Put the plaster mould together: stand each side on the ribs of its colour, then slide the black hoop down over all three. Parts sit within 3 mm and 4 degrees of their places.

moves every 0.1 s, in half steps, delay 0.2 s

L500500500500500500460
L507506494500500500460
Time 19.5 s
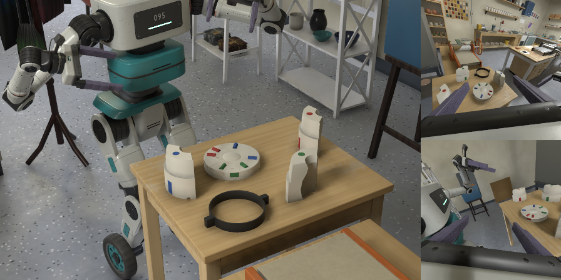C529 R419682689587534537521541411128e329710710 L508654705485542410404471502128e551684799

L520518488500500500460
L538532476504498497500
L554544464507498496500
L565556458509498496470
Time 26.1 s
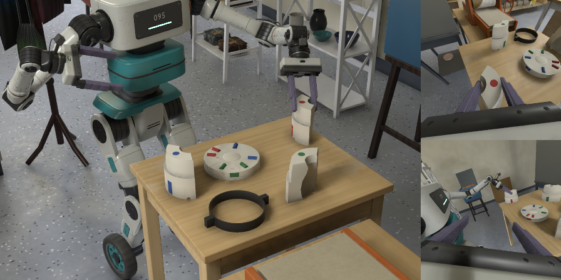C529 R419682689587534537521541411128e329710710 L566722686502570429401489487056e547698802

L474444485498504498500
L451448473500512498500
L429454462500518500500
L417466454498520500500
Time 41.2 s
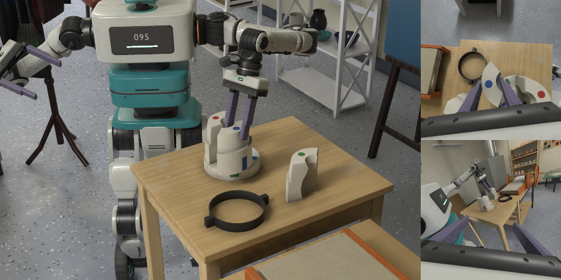C529 R367682677589534470457541420128e314710753 L508705619479594472430505571050e564665694

L521496524500464500500e514490528
L520496526500464500500
L518496529500464502500
L518496529500464500500
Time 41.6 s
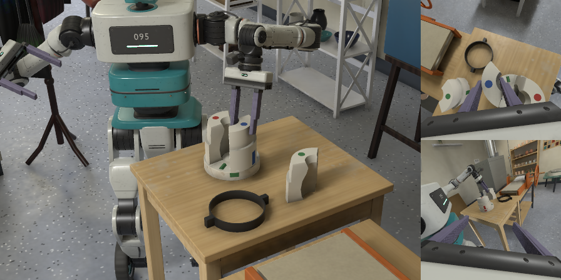C529 R367682677589534470457541420128e314710753 L513705624488594468413506548050e567664700

L516496529500464500500
L514496530500464500500
L513496532500464500500
L513496532500464500500
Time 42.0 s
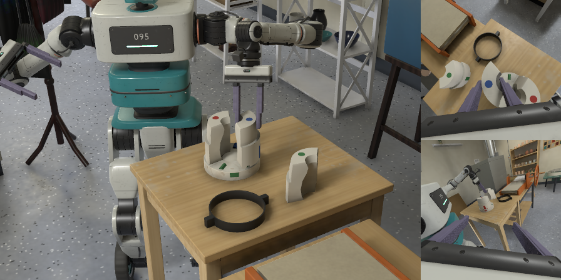C529 R367682677589534470457541420128e314710753 L517705631498594466403505522050e569664705

L513496532500464500500
L511496532500464500500
L509496533500464500500
L509496535500462500500
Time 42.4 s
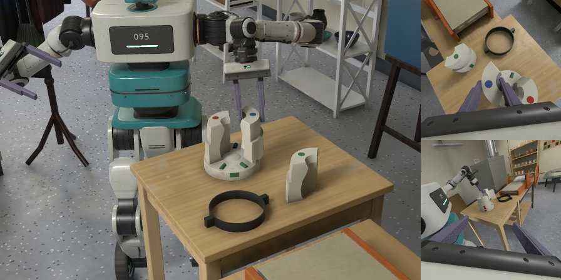C529 R367682677589534470457541420128e314710753 L520705638507594466400506494050e570664707

L509496535500462500500
L508496537500464500500
L507496542500466500500
L505496554500470500500
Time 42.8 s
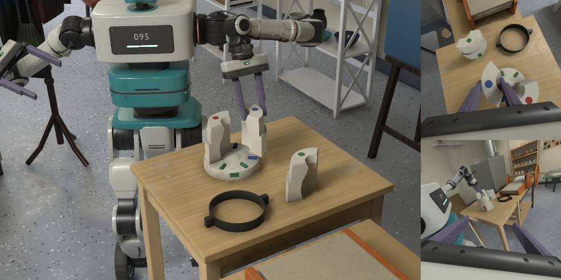C529 R367682677589534470457541420128e314710753 L523704645516594469405506469050e570663707

L502496559500478500500
L491498533500488500500
L476502501
L473502487
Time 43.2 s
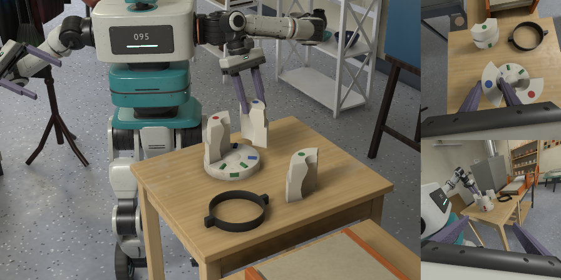C529 R367682677589534470457541419128e314710753 L524704657522594473415505447050e571663710

L479500488e488494474
L489498494e493492487
Le497494496
hold
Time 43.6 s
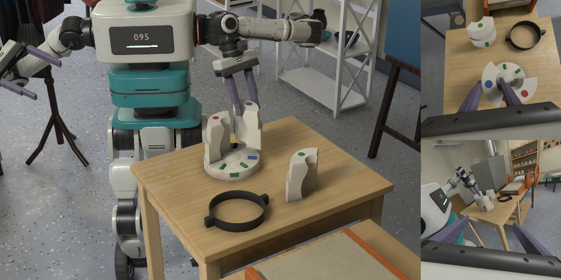C529 R367683677589534470457541420128e314710753 L519705655523594474415506447050e569662704

hold
L496502499
L491508496
L488516492
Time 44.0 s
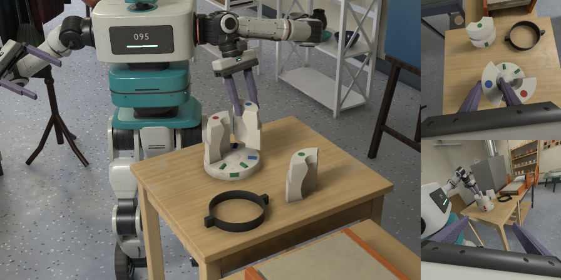C529 R367682677589534470457541420128e314710753 L518705654522594474415505447050e569662704

L486520491
L489522494
L493520497
L496514499
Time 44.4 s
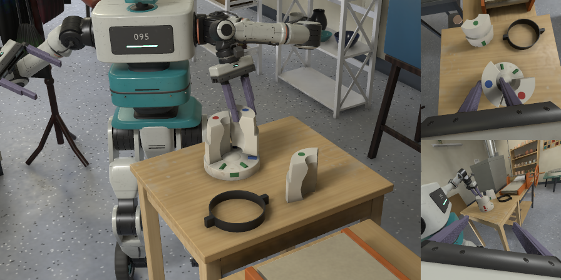C529 R367682677589534470457541420128e314710753 L516710653522594474415505447050e567663701

L498510498
L498506500
L500504500500498500514
L500502500
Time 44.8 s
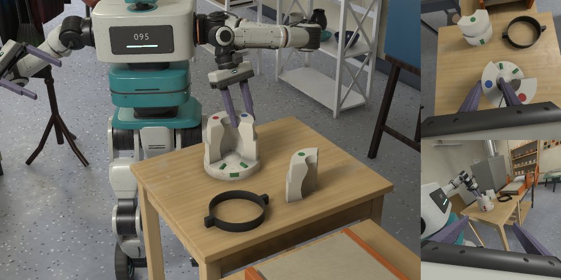C529 R367682677589534470457541420128e314710753 L515714652522594474415505447050e567664700

L498502500500500500500
hold
hold
hold
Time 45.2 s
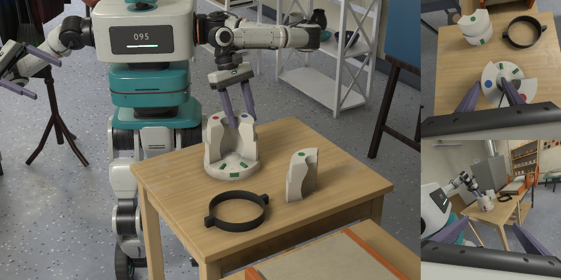C529 R367682677589534470457541420128e314710753 L515714652523594474416506447064e567664700

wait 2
L500482502
L500464500
L500456492
L504462481500504500520
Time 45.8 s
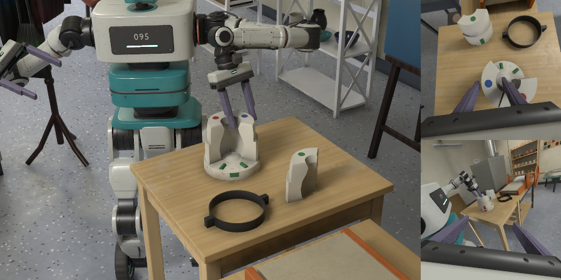C529 R367682677589534470457541420128e314710753 L515713652523594474416506446064e567664700

L512478459496516499500
L518494441493528497500
L520502441491534498500
L519502445489536498500
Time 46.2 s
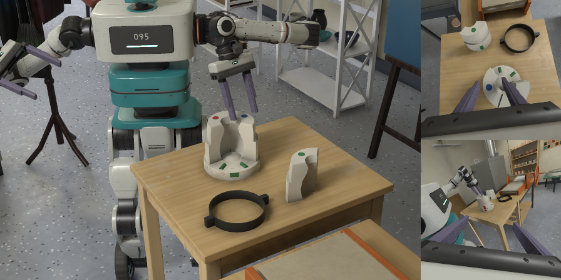C529 R367682677589534470457541420128e314710753 L516705647521593471413505451064e566662699

L520500449489536498500
L520500451489536498500
L523500452490536500500
L525500456490536502500
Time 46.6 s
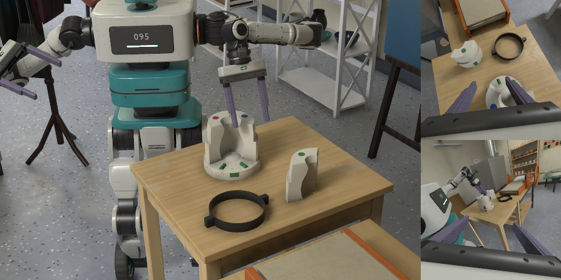C529 R367682677589534470457541420128e314710753 L520705635514591461403504476084e569664705

L528500457488536502500
L528500459488536502500
L531500461490534502500
L531500465490534502500
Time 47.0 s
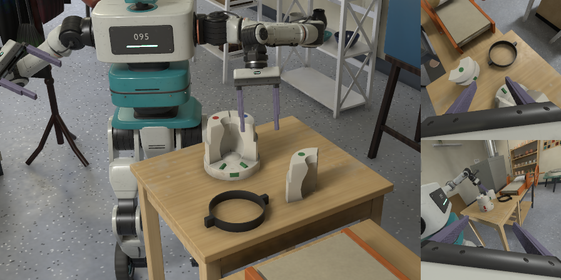C529 R367682677589534470457541420128e314710753 L525705626502588453400502500084e572666713

L534502468491536504500
L537502472491536504500
L538502476491536504500
L538502476491536504500
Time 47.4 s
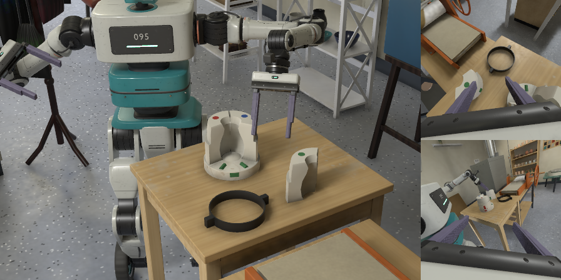C529 R367682677589534470457541420128e314710753 L532705617487584448404501527084e574666718

L538504478493536506500
L539504480493534506500
L541506481495530505500
L541504483495524503500e494500471
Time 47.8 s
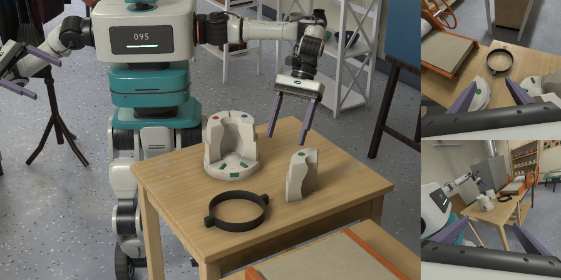C529 R367682677589534469457541420128e314710753 L542706611466580450416499555084e573667718

L536504486496514501500e495498477
L529504490498506500500e496498482
L515502495
hold
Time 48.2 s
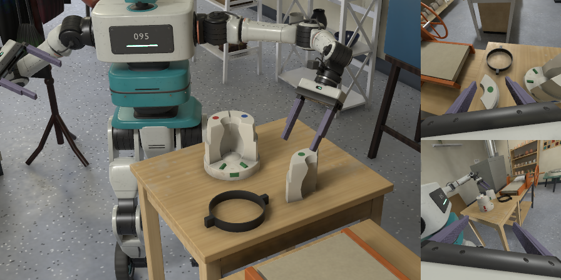C529 R367682677589534469457541420128e314710753 L550707607455577454428499569084e572668712

hold
L500514500
L498530498500500498500
L498546498
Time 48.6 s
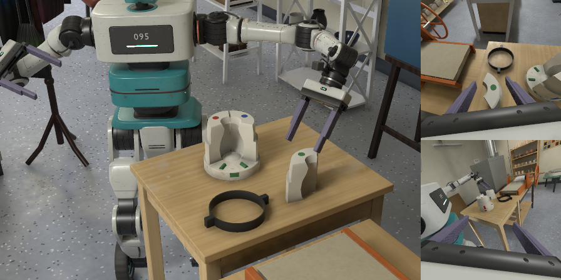C529 R367682677589534470457541420128e314710753 L552707606454576454428499570084e571668710

L498552498
L500542500
L500524500500500500460
L500512500500500500460
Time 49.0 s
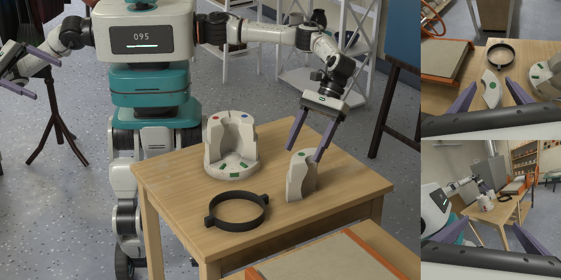C529 R367682677589534470457541420128e314710753 L552716606455577454428499570084e572669711

L500508500500500500460
hold
L500500500500500500460
L500500500500500500490
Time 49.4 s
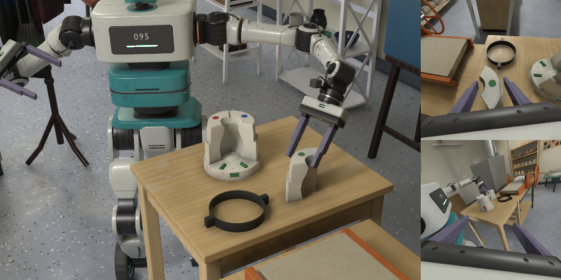C529 R367682677589534470457541420128e314710753 L552720606455577454428499570063e572670711

L500500500500500500490
L500500500500500500490
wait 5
L500482500
L498466498500498500500
L489448496498486500500
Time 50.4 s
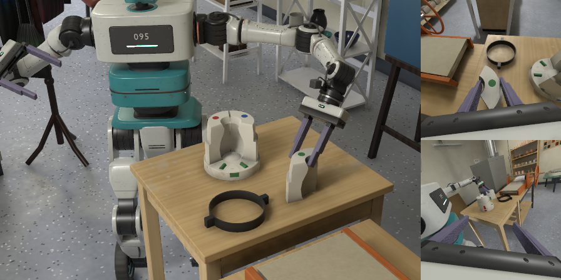C529 R367682677589534470457541420128e314710753 L552720606455577455428499570052e572670711

L481444498498476500500
L479454496498470500500
L479470496498466502500
L477478497498464502500
